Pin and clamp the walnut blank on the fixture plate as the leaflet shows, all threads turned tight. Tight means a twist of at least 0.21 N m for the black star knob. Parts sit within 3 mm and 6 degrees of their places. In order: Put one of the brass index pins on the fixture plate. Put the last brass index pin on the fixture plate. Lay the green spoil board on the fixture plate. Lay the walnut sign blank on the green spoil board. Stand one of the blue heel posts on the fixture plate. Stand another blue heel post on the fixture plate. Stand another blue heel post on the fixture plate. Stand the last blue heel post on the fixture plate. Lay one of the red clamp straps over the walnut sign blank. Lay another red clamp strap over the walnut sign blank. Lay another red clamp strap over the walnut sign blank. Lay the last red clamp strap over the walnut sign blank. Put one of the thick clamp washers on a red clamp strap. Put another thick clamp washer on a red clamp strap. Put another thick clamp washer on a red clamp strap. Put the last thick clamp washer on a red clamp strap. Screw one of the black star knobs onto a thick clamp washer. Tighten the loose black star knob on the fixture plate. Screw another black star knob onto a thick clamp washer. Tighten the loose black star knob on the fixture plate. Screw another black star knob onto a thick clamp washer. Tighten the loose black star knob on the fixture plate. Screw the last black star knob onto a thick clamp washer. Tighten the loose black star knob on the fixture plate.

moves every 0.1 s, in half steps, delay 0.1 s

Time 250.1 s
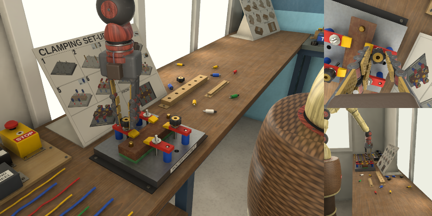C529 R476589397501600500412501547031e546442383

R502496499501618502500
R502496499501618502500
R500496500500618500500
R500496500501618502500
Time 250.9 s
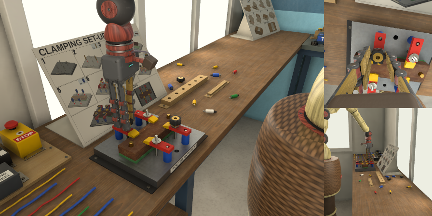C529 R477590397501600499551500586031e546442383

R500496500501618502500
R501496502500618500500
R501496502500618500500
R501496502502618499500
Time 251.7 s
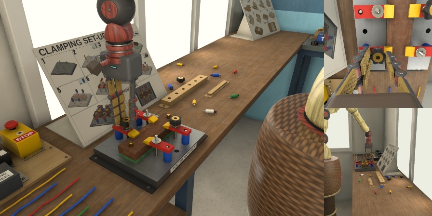C529 R476590397500600499569499428031e546442383

R503496501500604500500
R503496501500586500500
R503496501500550500500
R503496501500512500500
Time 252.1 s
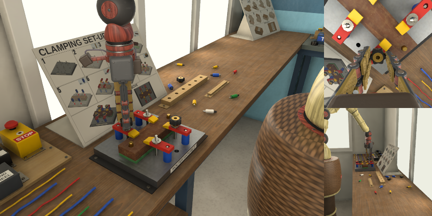C529 R476590397500600500507500400034e546442383

R504498500500470500500
R504498498500434500500
R504496498500406500500
R503496501500390500500
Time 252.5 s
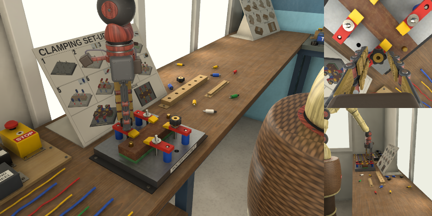C529 R476590397501600500536499407041e546442383

R503496501500384500500
R503496501500382500500
R502496499500382500500
R504496498500382500500
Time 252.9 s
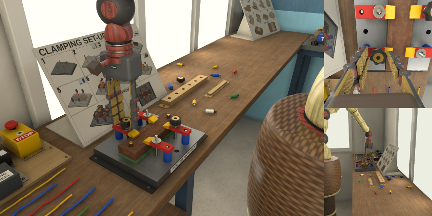C529 R476590397501600500589499455041e546442383

R504498500500382500500
R503498501500382500500
R503496501500382500500
R503496501500382500500
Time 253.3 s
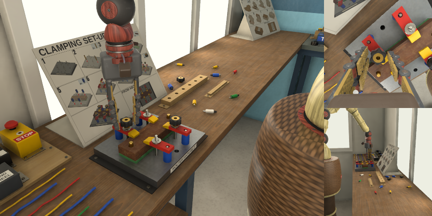C529 R476590397501600500587499549041e546442383

R504496500500382500500
R504498500500382500500
R502496499500382500500
R502496499500382500500
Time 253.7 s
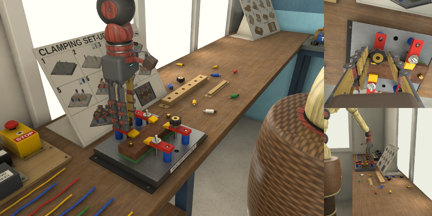C529 R476590397501600500529500596041e546442383

R502496499500382500500
R503498501500382500500
R503496501500382500500
R503496501500384500500
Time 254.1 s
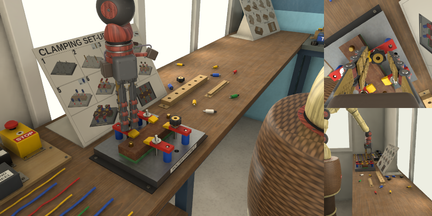C529 R476590397501600500446501584041e546442383

R503496501500384500500
R504498500500382500500
R502496499500382500500
R502496499500382500500
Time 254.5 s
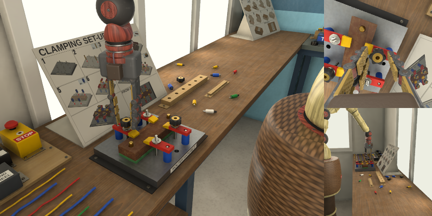C529 R476590397501600500401501514041e545442383

R502496499500382500500
R504498500500384500480
R504496500500396500500
R503496501498416501500
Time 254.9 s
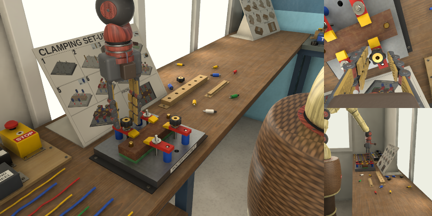C529 R476590397501600500425501434041e545442383

R503496501498450501500
hold
hold
hold
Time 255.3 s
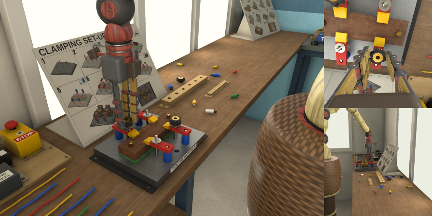C529 R476590397501600500457500410032e546442383

hold
hold
R504496500500534500500
R504496500500570500500
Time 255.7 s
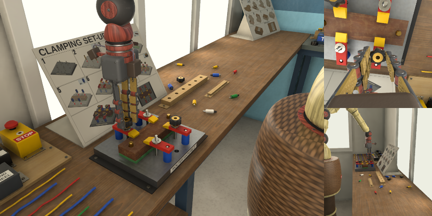C529 R476590397501600499457500410031e546442383

R504496500500596500500
R504496498500610500500
R504496498500616500500
R504496498500618500500
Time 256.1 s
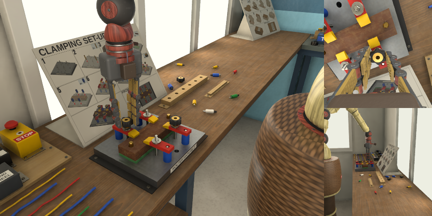C529 R476590397501600500407500464031e546442383

R504496498500618500500
R502496499500618500500
R502496499500618500500
R502496499500618500500
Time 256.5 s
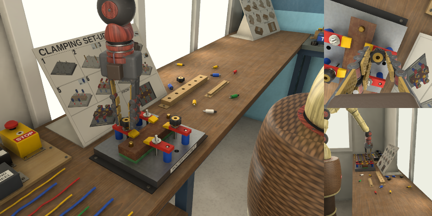C529 R476590397501600500407501537031e546442383

R502496499500618500500
R502496499500618500500
R502496499500618500500
R500496500500618500500
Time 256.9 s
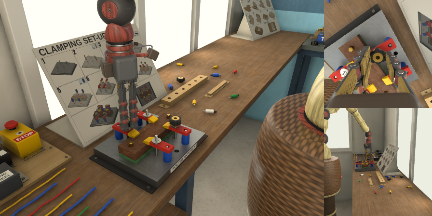C529 R477590397501600500479500598031e546442383

R500496500500618500500
R500496500500618500500
R500496500500618500500
R500496500500618500500
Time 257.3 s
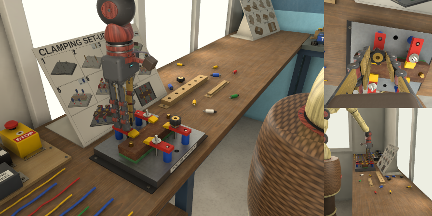C529 R477590397501600499552500586031e545442383

R500496500501618502500
R501496502501618502500
R501496502500618500500
R501496502500618500500
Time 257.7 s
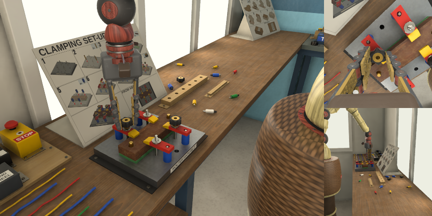C529 R476590397501600499599499516031e546442383

R501496502500618500500
R501496502500620500500
R503496501500618500500
R503496501500616500510
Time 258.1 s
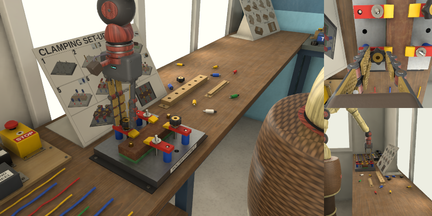C529 R476590397500600499568499427031e546442383

R503496501500604500500
R503496501500586500500
R503496501500550500500
R503496501500512500500
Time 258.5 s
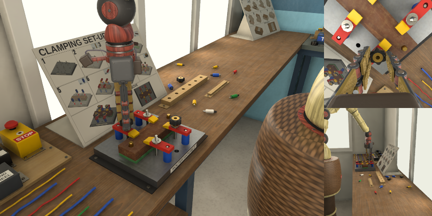C529 R476590397500600500506500400035e546442383

R504498500500468500500
R504498498500434500500
R504498498500406500500
R503496501500390500500
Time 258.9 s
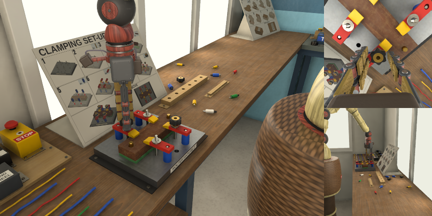C529 R476590397500600500527499404041e546442383

R503496501500384500500
R503496501500382500500
R504496498500382500500
R504496498500382500500
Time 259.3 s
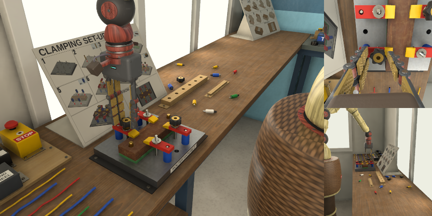C529 R476590397501600500594499465041e545442383

R503496501500382500500
R503496501500382500500
R503498501500382500500
R503498501500382500500
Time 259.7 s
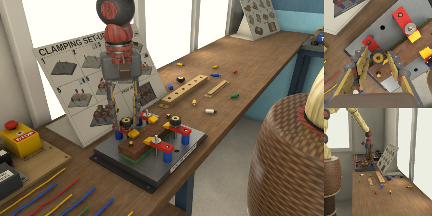C529 R476590397501600500587499549041e545442383

R503496501500382500500
R502496499500382500500
R504496498500382500500
R504496500500382500500
